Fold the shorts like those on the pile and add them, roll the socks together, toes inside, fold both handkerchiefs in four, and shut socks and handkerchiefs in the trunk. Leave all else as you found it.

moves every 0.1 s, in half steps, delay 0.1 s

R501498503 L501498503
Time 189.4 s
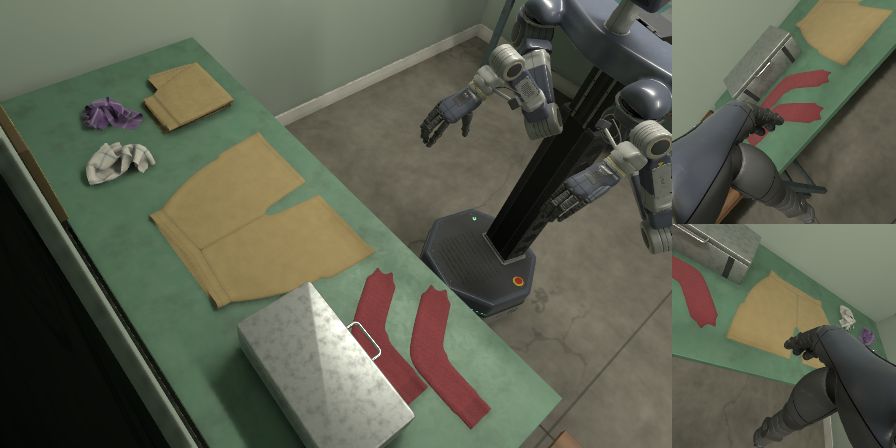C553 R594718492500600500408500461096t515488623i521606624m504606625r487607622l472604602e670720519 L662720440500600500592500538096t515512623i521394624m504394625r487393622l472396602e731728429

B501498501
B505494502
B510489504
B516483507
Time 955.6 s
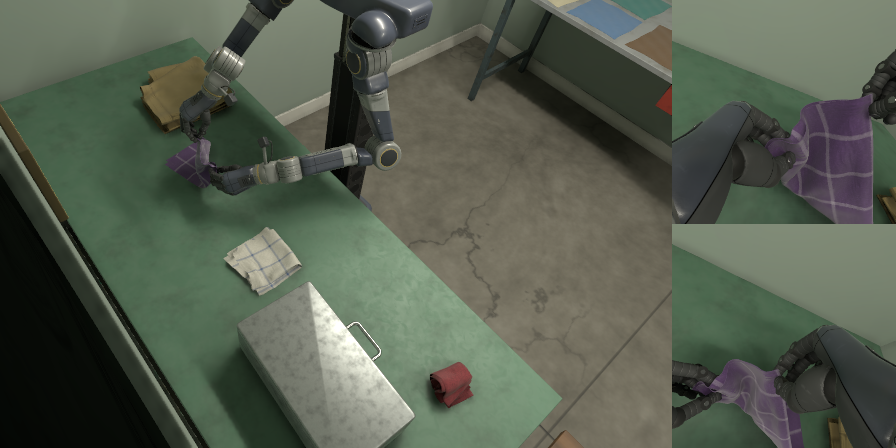C553 R421751510502600494408499460000t516547621i522560625m504553623r487552622l473554610e428745586 L432776500431541559565501576000t518453622i523440626m504447624r488448622l472447609e559761517

R490482512487492494500 L502472491486510486500
R488480514485492493500 L501466490482512485500
R487480512485492493500 L499466492482512485500
R485478511485490493500 L496464492483512483500
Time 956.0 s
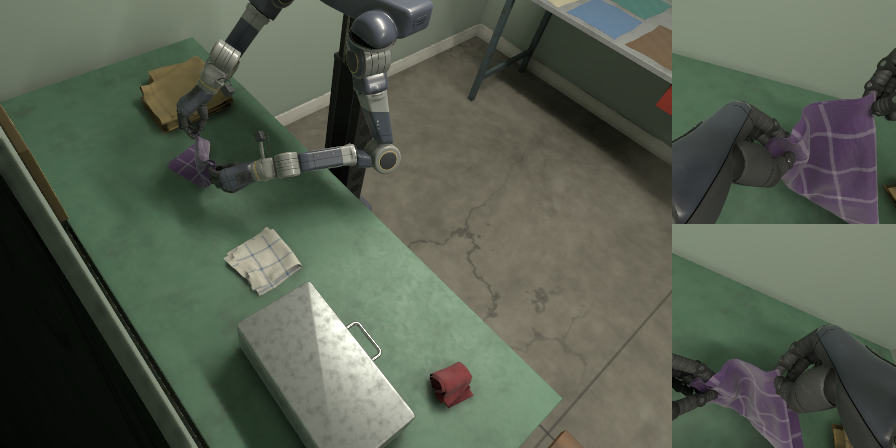C553 R419748511506599487410499456000t516547621i522560625m504553623r487552622l473554610e428746590 L433772499438551559570501572000t518453622i523440626m504447624r488448622l472447609e557759510

R485478511485490493500 L495462490483512483500
R485478511485492493500 L495462490482514485500
R485478511485492493500 L494462492482514485500
R484478510485490493500 L492462494482512485500
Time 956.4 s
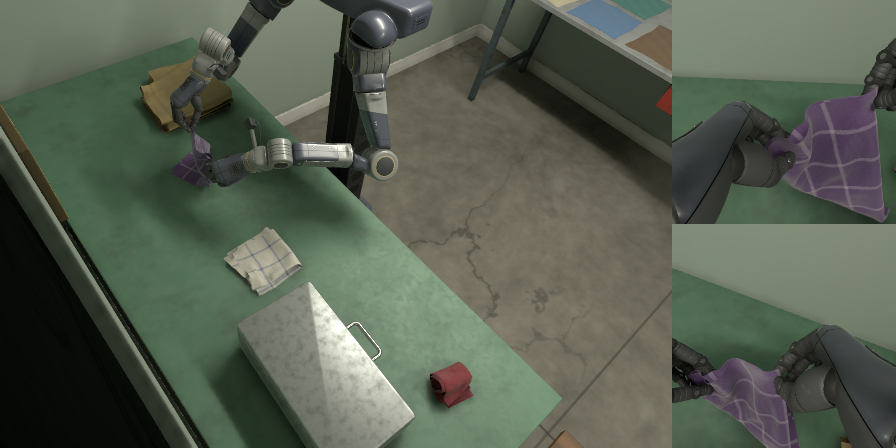C553 R416744513512596477413499450000t516547621i522560625m504553623r487552622l473554610e427749595 L432765496451566557577501564000t518453622i523440626m504447624r488448622l472447609e553752496

R484476510487490494500 L491460495483512486500
R484476510490492494500 L490460497482510487500e465448442
R484476507490494494500 L490460497481508489500e466448448
R482476506491496495500 L488458495479506490500
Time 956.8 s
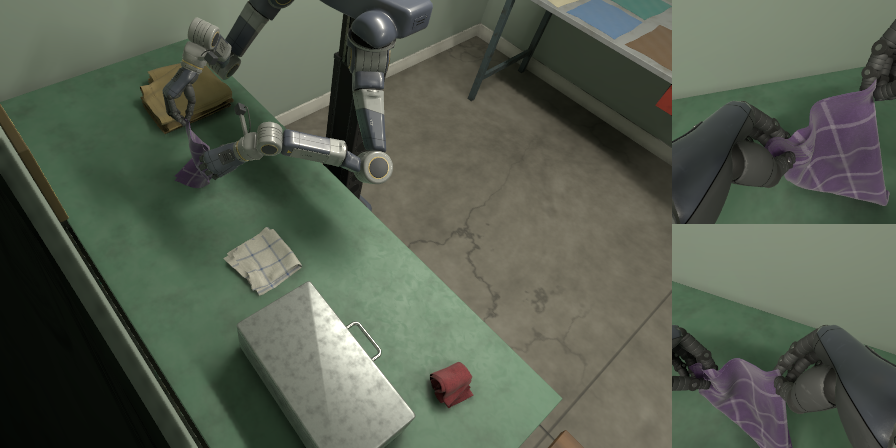C553 R413739514519593469417498444000t516547621i522560625m504553623r487552622l473554610e427749599 L431757494464578551582500557000t518453622i523440626m504447624r488448622l472447609e546742482

R482476506491496498500 L487458497481504492500
R481474504491498498500 L487456497481504492500
R481474504493496496500 L485456496481504492500
R480474502493496496500 L483456496481504492500
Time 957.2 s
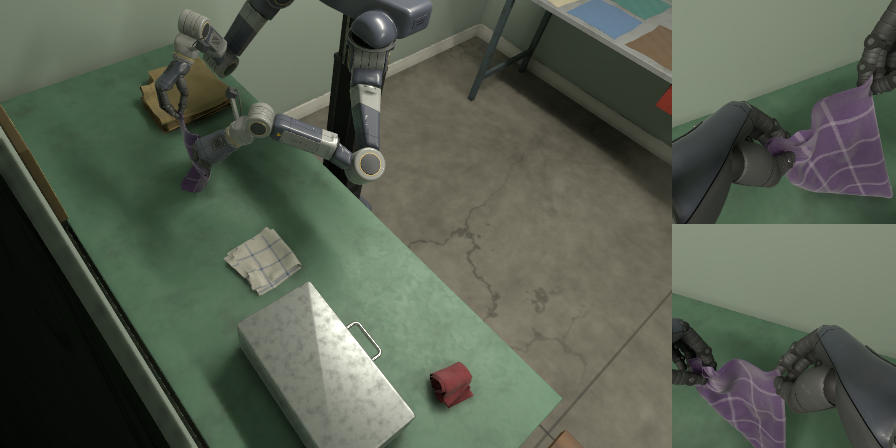C553 R409733515523590463418497442000t516547621i522560625m504553623r487552622l473554610e425748599 L428749492472588540584503554000t518453622i523440626m504447624r488448622l472447609e538732474

R479474500491496495500 L480456496481504492500
R477472502493496496500 L480452496480504493500e456440478
R477472502491498498500 L480452496478504492500
R477472499491498498500 L479452498479506490500
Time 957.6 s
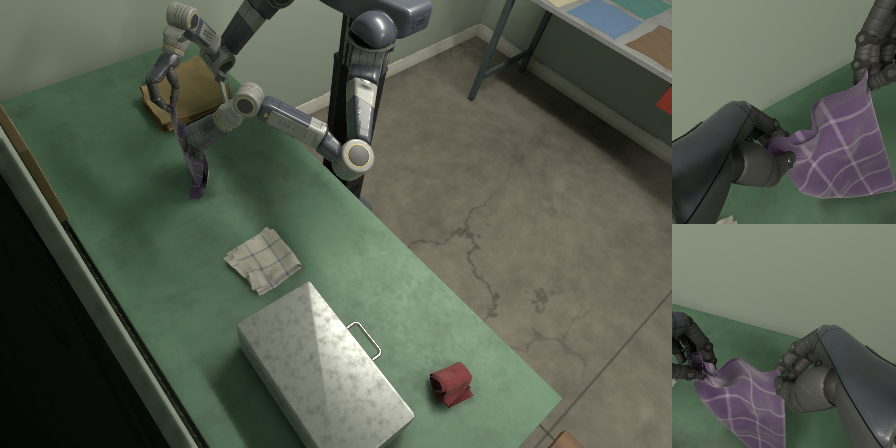C553 R404728515527587459420496440000t516547621i522560625m504553623r487552622l473554610e422746599 L424739490479594527586505550000t518453622i523440626m504447624r488448622l472447609e529720469

R476470498493496496500 L477452496481506492500
R474470499493496496500 L475450495481504492500
R473472498491496498500 L474450497481504492500
R474472497491496498500e482480500 L473448498480504493500e452440504
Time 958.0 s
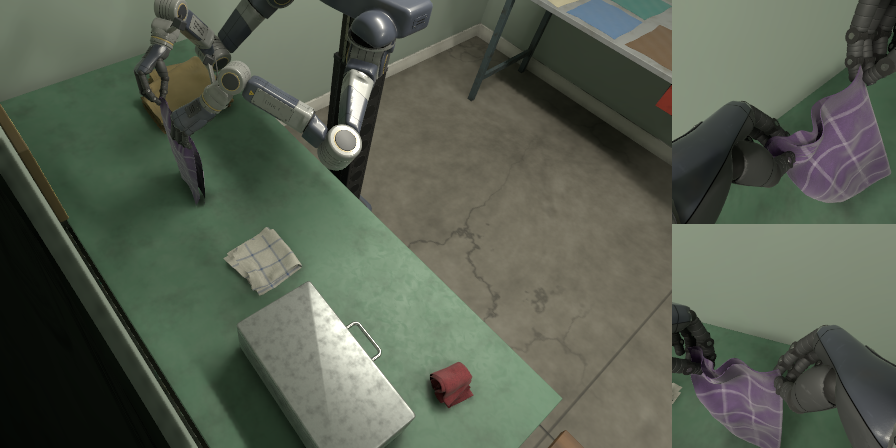C553 R398721514530584454422494438000t516547621i522560625m504553623r487552622l473554610e419743598 L419729489486598513588506546000t518453622i523440626m504447624r488448622l472447609e518708467

R477470496493498496500 L474452499480504493500e458440506
R486482498 L486470501e474468507
R497492500497500500500 L497488500
L503498500500500500500
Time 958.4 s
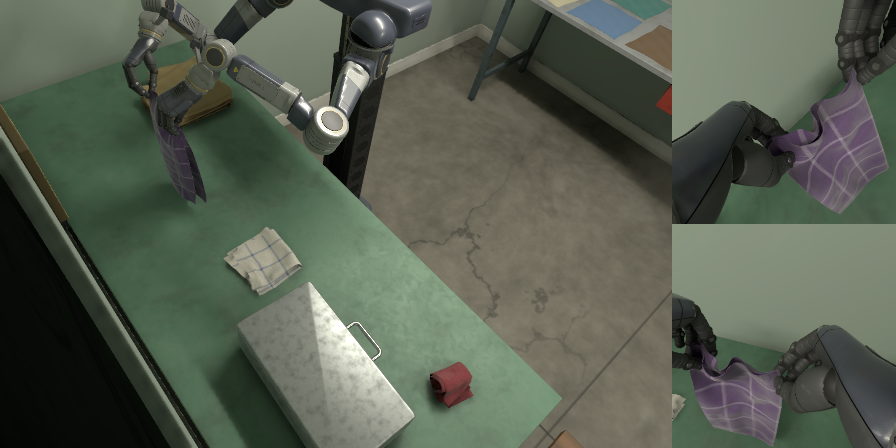C553 R393716513533581451423493437000t516547621i522560625m504553623r487552622l473554610e416739598 L413720488491600500590508543000t518453622i523440626m504447624r488448622l472447609e510697468

hold
hold
hold
hold
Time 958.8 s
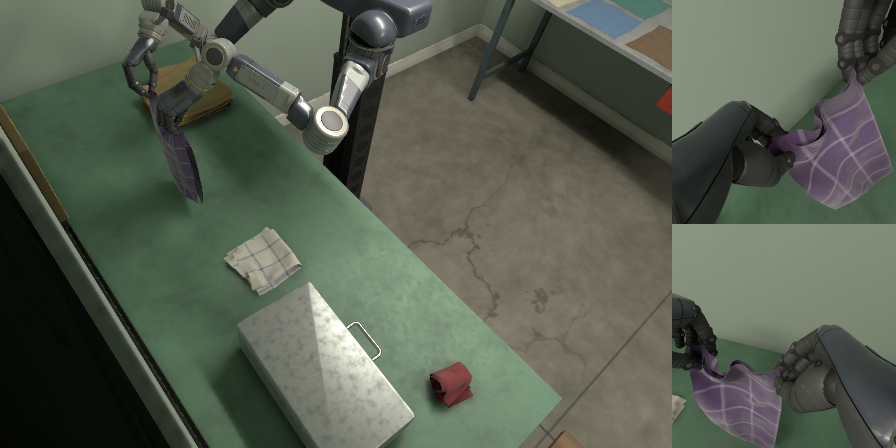C553 R393716513532581451423492437000t516547621i522560625m504553623r487552622l473554610e416739598 L413720487491600500590508543000t518453622i523440626m504447624r488448622l472447609e510697468

R504500501
R504500501
hold
hold
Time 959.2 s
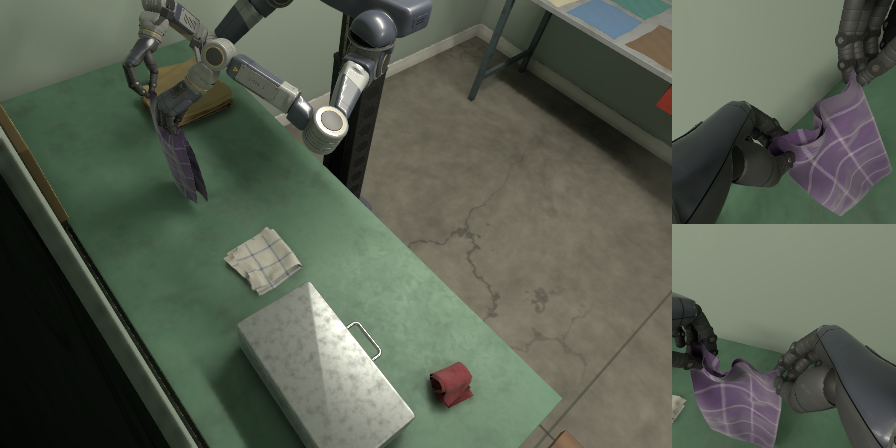C553 R393716513532581451423492437000t516547621i522560625m504553623r487552622l473554610e417739598 L413720488491600500590508543000t518453622i523440626m504447624r488448622l472447609e510697468

hold
hold
hold
hold
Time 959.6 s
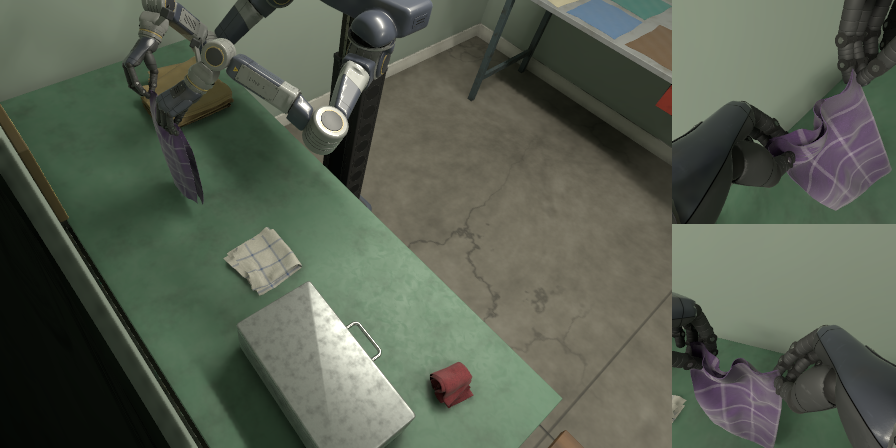C553 R393716513532581451423492437000t516547621i522560625m504553623r487552622l473554610e417739598 L413720488491600500590508543000t518453622i523440626m504447624r488448622l472447609e510697468

hold
hold
hold
hold
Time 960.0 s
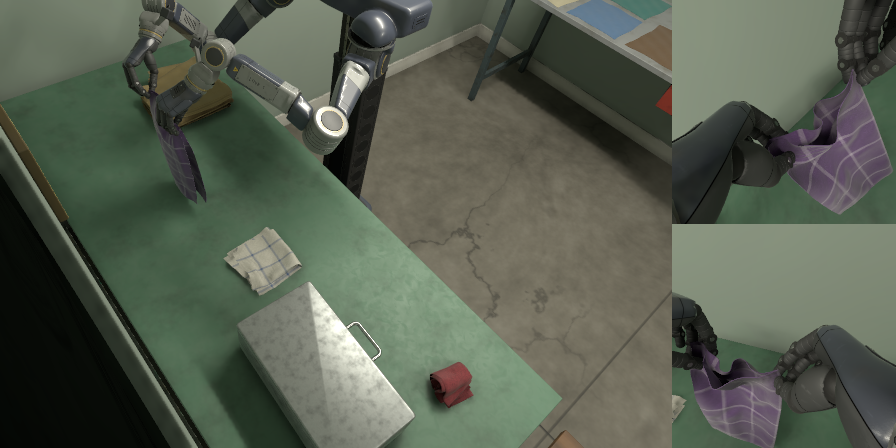C553 R393716513532581451423492437000t516547621i522560625m504553623r487552622l473554610e417739598 L413720488491600500590508543000t518453622i523440626m504447624r488448622l472447609e510697468

hold
hold
hold
hold
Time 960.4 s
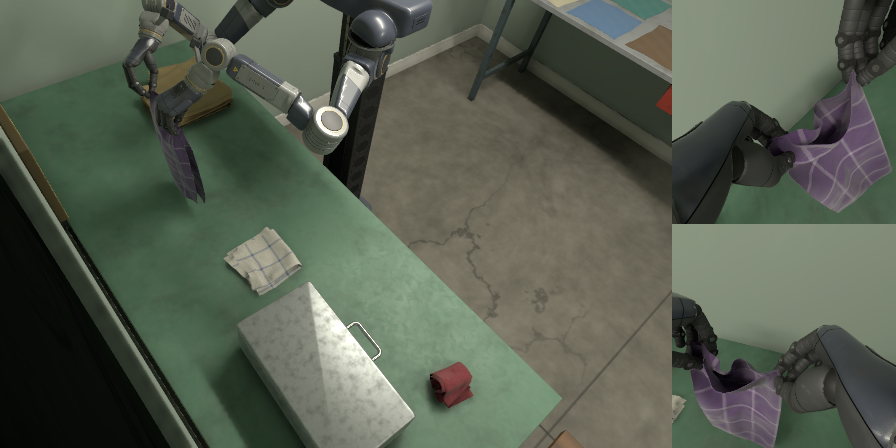C553 R393716513532581451423492437000t516547621i522560625m504553623r487552622l473554610e417739598 L413720488491600500590508543000t518453622i523440626m504447624r488448622l472447609e510697468

R496502499499498502500 L500506494499498502500
R488504498496496505500 L496512489496498505500
R486504498495496506500 L496514486496496505500
R486504498495496506500 L495514488496496505500
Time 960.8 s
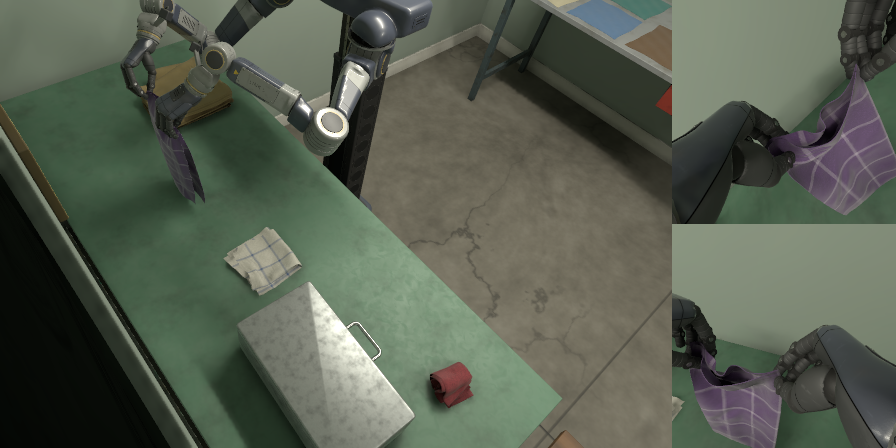C553 R392717512531581450424490436000t516547621i522560625m504553623r487552622l473554610e417740599 L413722486489599499589510544000t518453622i523440626m504447624r488448622l472447609e510698468

R487506497495496506500 L495514488495496506500
R487504497494496508500 L496512489495498506500
R493502499 L500506494
hold
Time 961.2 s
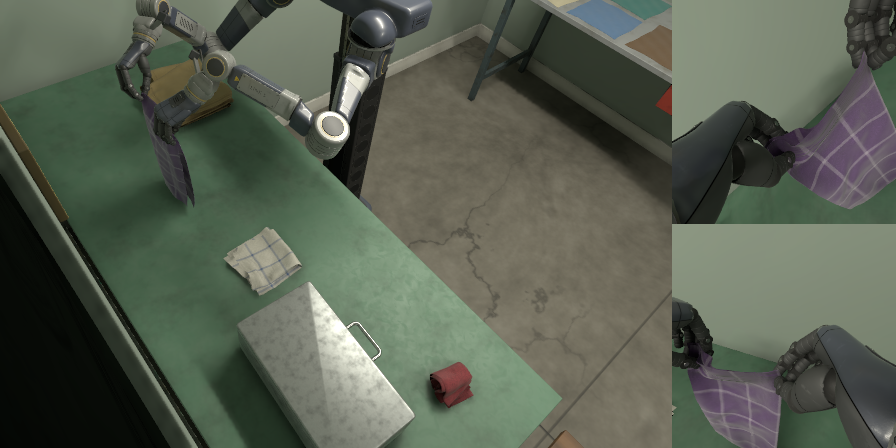C553 R388718511529580448427483434000t516547621i522560625m504553623r487552622l473554610e418741600 L411725483486599495588515545000t518453622i523440626m504447624r488448622l472447609e512701468

hold
hold
R509514508497500503500 L506514508499500502500
R515530513496498507500 L512530513496500505500
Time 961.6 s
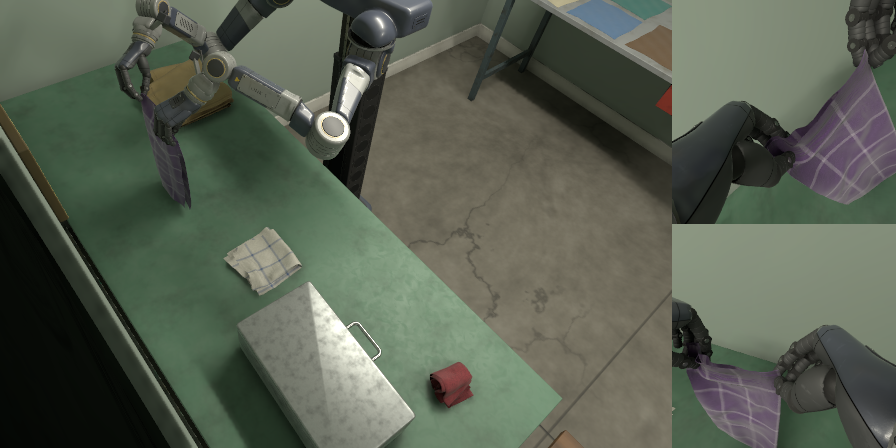C553 R388718511529580447427483434000t516547621i522560625m504553623r487552622l473554610e418741600 L411725483486599495588515545000t518453622i523440626m504447624r488448622l472447609e512701468

R518534515495498509500 L518534515495498506500e518522497
R521530515495498506500 L521530515495498506500
R524530518496500505500 L521530518496500505500
R523528519496500505500 L521528518497500503500
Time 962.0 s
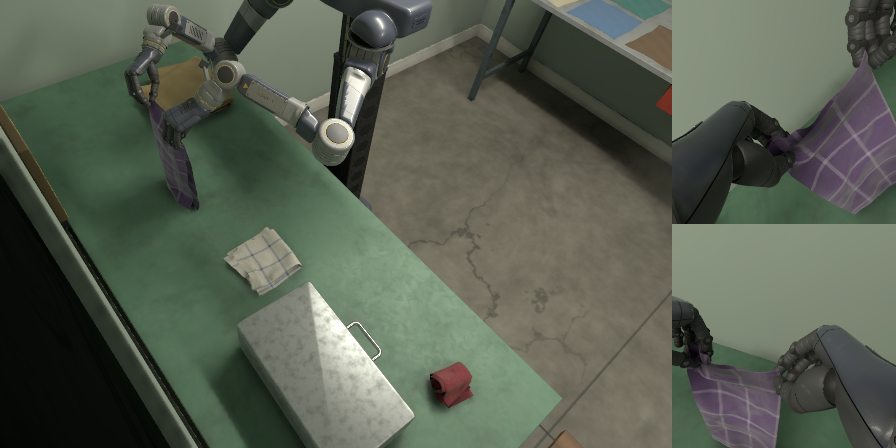C553 R392726514525579445429477434000t516547621i522560625m504553623r487552622l473554610e424749604 L415732486482598492587520545000t518453622i523440626m504447624r488448622l472447609e515706467

R524526521496498505500 L523524519497500503500
R526524522 L524524521497500503500
R528524523497498503500 L524524521496500502500
R528524523496498505500 L524524521496500502500e517516499
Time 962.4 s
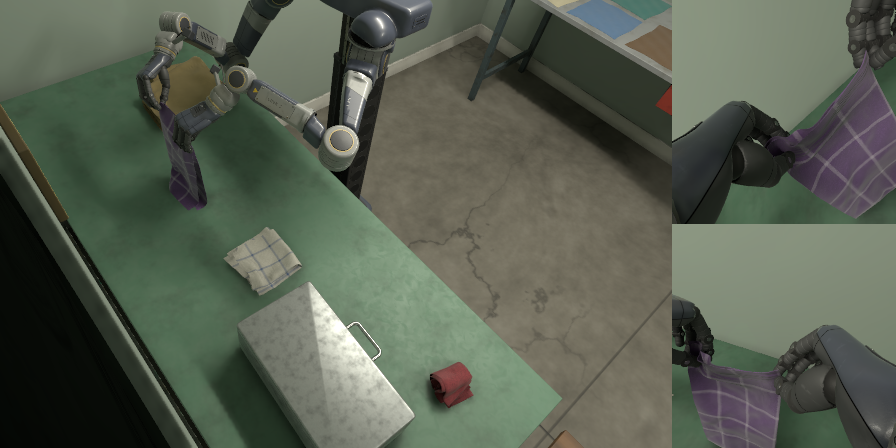C553 R397732518523579443430473434000t516547621i522560625m504553623r487552622l473554610e432755609 L419738490479597490586523545000t518453622i523440626m504447624r488448622l472447609e519711467

R526524522496498505500 L524522521497500503500e516514500
R526524522499498504500 L526524519497500503500e517518501
R526524522499498504500 L523524519497500503500
R527524520497498503500 L523524519497500503500
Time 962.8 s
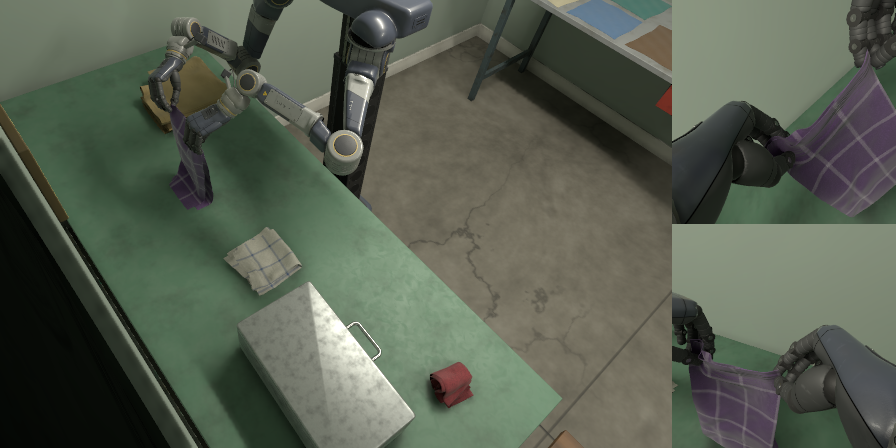C553 R403737523521578442432469434000t516547621i522560625m504553623r487552622l473554610e442761613 L424744494477596487586526544000t518453622i523440626m504447624r488448622l472447609e523715468

R526524522497498503500 L524524521
R526524522496498505500 L524524521497500503500
R526526522 L523522519
R526526522497500503500 L523524519497500503500
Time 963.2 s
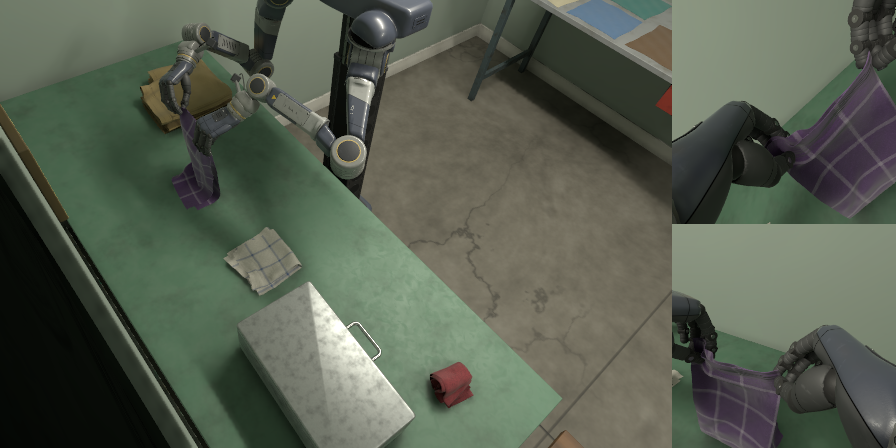C553 R408743527520577440434465434000t516547621i522560625m504553623r487552622l473554610e453765617 L429749498475596486585529544000t518453622i523440626m504447624r488448622l472447609e526720469

R526524522498498506500 L523524519e516518506
R524524521498498506500 L524524521497500503500e516514506
R526524522 L524524521497500503500e516516506
R526526522497500503500 L524524521497500503500
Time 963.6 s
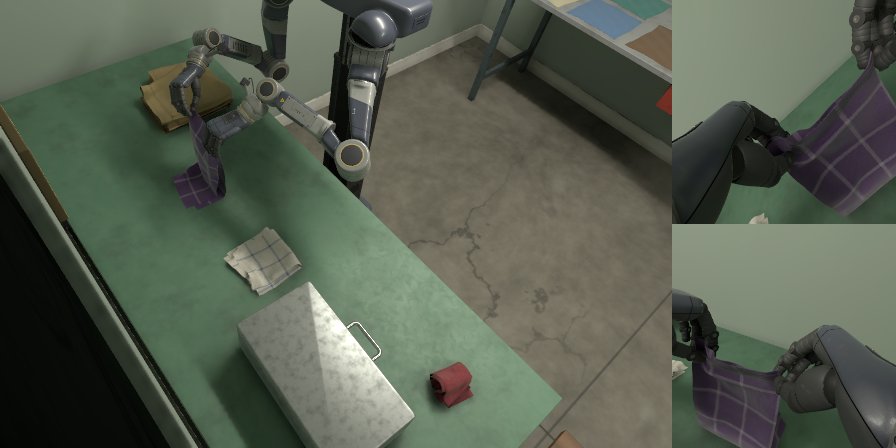C553 R413748532517577439435462434000t516547621i522560625m504553623r487552622l473554610e467766619 L434754502473595484585532543000t518453622i523440626m504447624r488448622l472447609e530724470

R526524522496498505500 L524524521497500503500
R526524522496498505500 L524522521496500502500
R526524522497500503500 L524522521496500502500
R526526522497500503500 L526524522497500503500
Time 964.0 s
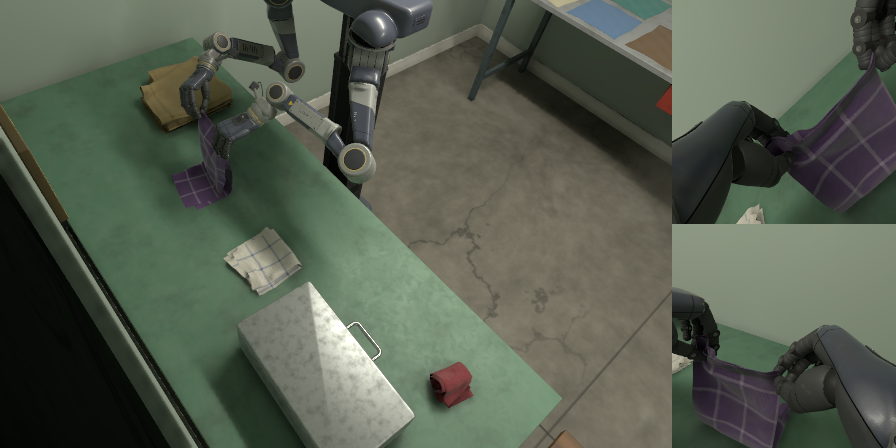C553 R419754536516576437437459434000t516547621i522560625m504553623r487552622l473554610e481766621 L439760506471594482584534542000t518453622i523440626m504447624r488448622l472447609e534729472

R526526522497500503500 L524524521497500503500
R526524522497498503500 L524524521497500503500e513512506
R526524522496498505500 L524524521497500503500e513510506
R525524523 L524524521497500503500e514512509
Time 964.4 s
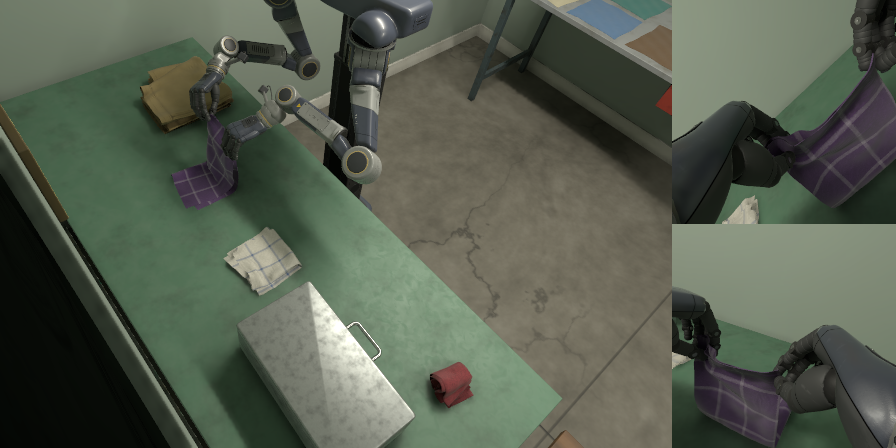C553 R424759540514575435438456435000t516547621i522560625m504553623r487552622l473554610e494763623 L444765510468593480583537542000t518453622i523440626m504447624r488448622l472447609e537732474

R526524522497500503500 L526522522497500503500e512510507
R526524522497500503500e544478516 L526522522497500503500
R526524522497500503500e536478528 L524522521497500503500
R526524522497500503500e531478534 L523524522497500503500
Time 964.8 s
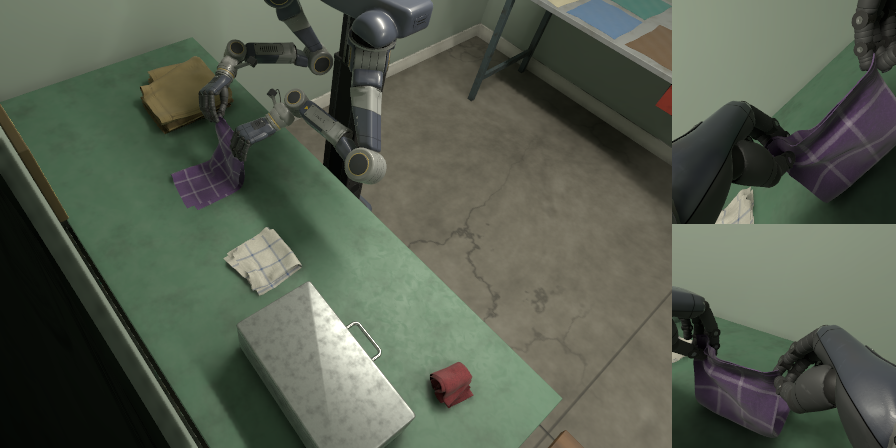C553 R430765545512574434439453436000t516547621i522560625m504553623r487552622l473554610e506758624 L450770515466591478582540541000t518453621i523440626m504447624r488448622l472447609e540735476

R526524522497500503500e528476534 L523524522497500503500
R526524522497500503500e526476535 L524522521496500502500
R525524523497500503500e528474526 L526522522496500502500
R526526525e529474519 L526524522497500503500
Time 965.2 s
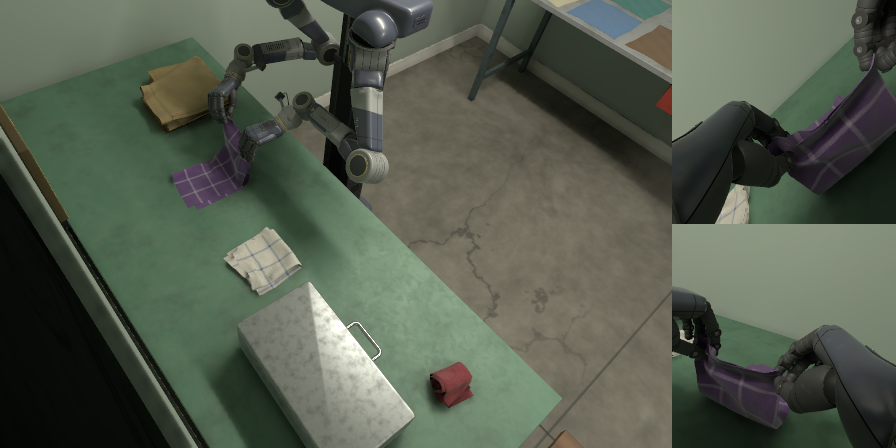C553 R435770549510573432441450437000t516547621i522560625m504553623r487552622l473554610e512752632 L455775519464590476581543540000t518453621i523440626m504447624r488448622l472447609e541737478

R526524522497500503500e525474523 L524524521
R526524522e518476531 L524522521499500502500
R526524522497498503500e518474525 L526522522497500503500e490508505
R524522521497500503500 L523520522497500503500e457492492
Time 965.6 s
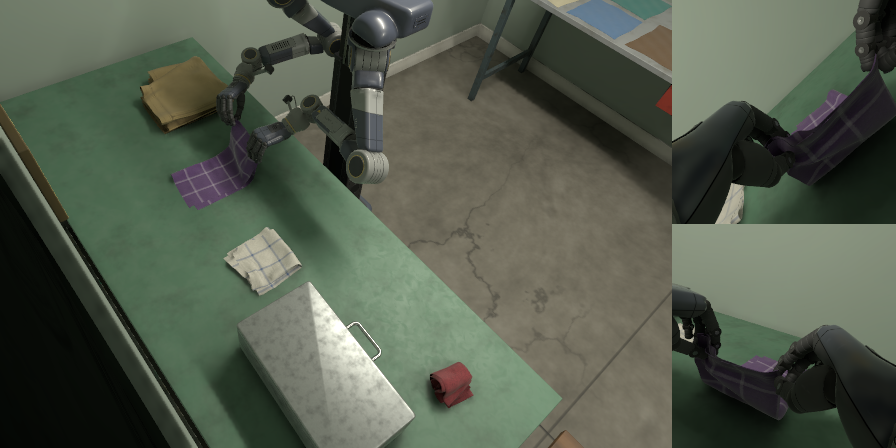C553 R441776554509572431442448438000t516547621i522560625m504553623r487552622l473554610e518747638 L460780523462589475580545539000t518453621i523440626m504447624r488448622l472447609e542739479

R515512513 L514512514e454486490
R506504505 Le478492495
hold
hold
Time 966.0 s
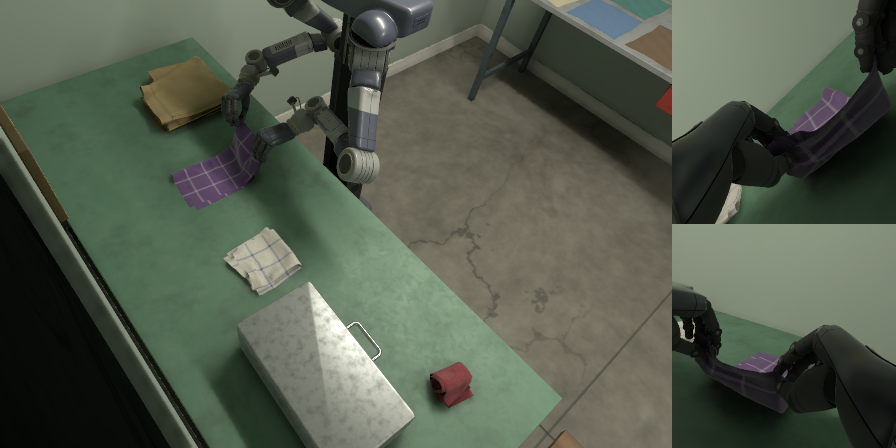C553 R443778556508572431442447438000t516547621i522560625m504553623r487552622l473554610e521743639 L462783525461588474580546539000t518453621i523440626m504447624r488448622l472447609e535737478

hold
R490494494504502495500 L492496494503500497500
R479488485507504488500 L483492486505500494500
R474486481509506486500 L480490483506500492500
R476486482509508486500 L482492485506500492500
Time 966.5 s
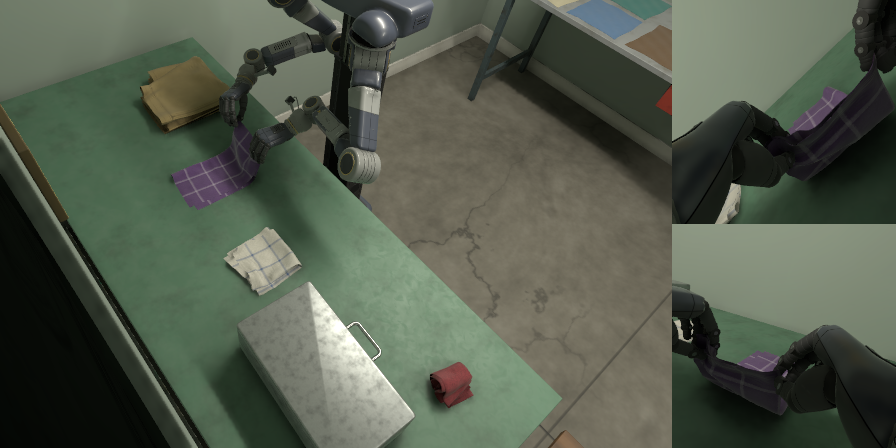C553 R441777554510573432439451438000t516547621i522560625m504553623r487552622l473554610e519746639 L461782524463590476581544540000t518453621i523440626m504447624r488448622l472447609e536736477

R476488482509508486500 L482492485506500492500
R477488481509508486500 L482492485506500492500
R476490482509508486500 L480492486506500492500
R476492482509508486500 L480494486506500492500
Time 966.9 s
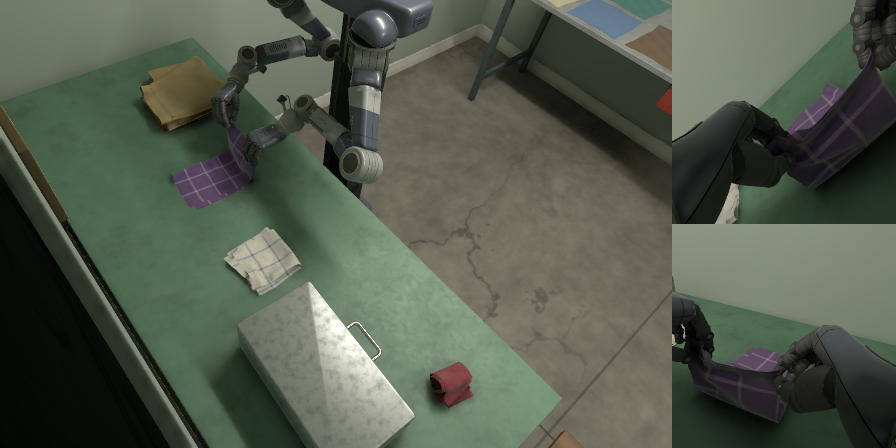C553 R436775550514576437431462438000t516547621i522560625m504553623r487552622l473554610e513751636 L456781520469593481583537542000t518453621i523440626m504447624r488448622l472447609e537733475

R474494481510510485500 L482496485508502491500
R476494479513510485500 L482496485508500491500
R476496479512510486500 L480496483508500491500
R474496481512510486500 L479496485508500491500
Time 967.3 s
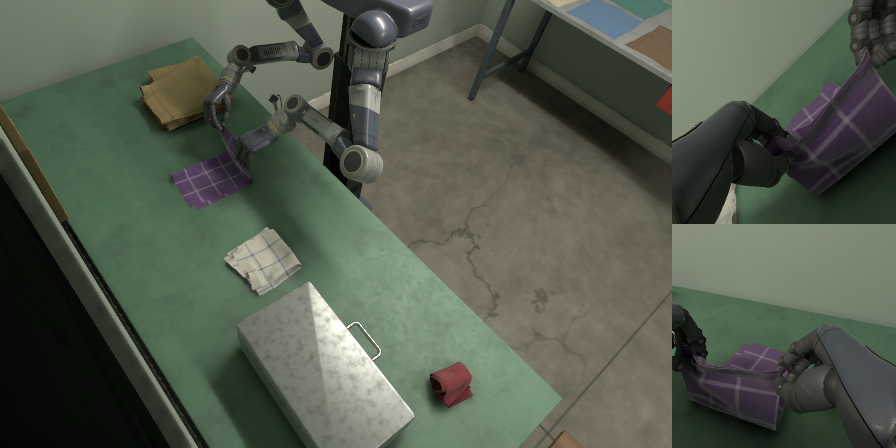C553 R430774546519580442423475441000t516547621i522560625m504553623r487552622l473554610e504758630 L452780517475596486585528544000t518453622i523440626m504447624r488448622l472447609e536731474

R474496481513510485500 L482496485508500491500
R476496479513512485500 L482496485508500491500e486480488
R476498479512512486500 L480498486508500491500
R477498481512510486500 L480498486508500491500
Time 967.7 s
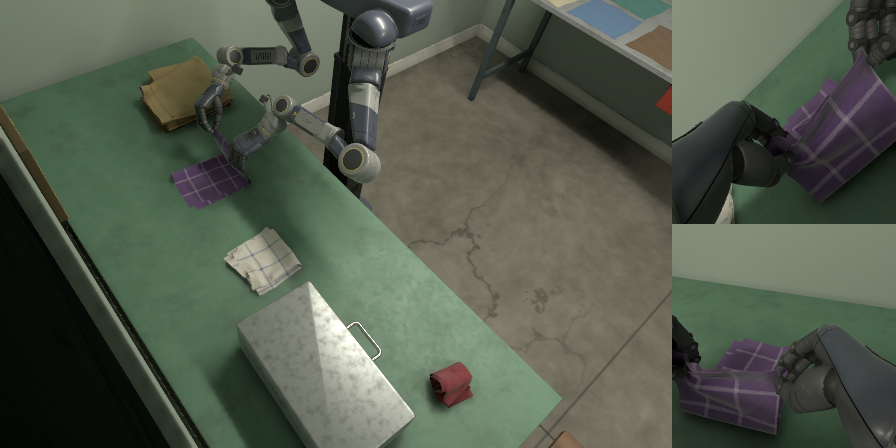C553 R425773541523582448417490445000t516547621i522560625m504553623r487552622l473554610e492763626 L448780513483598492587519545000t518453622i523440626m504447624r488448622l472447609e534728472

R477498481512510486500 L482498485508500491500
R479498482512510486500 L483498486508500491500
R479500482513510488500 L483500486508500491500
R479504482516510487500 L483502486508500491500
